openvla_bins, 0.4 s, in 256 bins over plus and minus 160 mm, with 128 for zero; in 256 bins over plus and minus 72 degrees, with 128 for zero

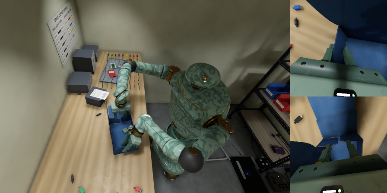R -160 128 943, -15 69 71, 94 -12 31, 49. L -119 288 834, -58 74 33, -30 -57 76, 33. Base. Camera 1714, 10 -68 -73

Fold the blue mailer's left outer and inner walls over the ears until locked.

128 128 128 128 128 128 115 130 129 123 144 125 133 38 128 128 128
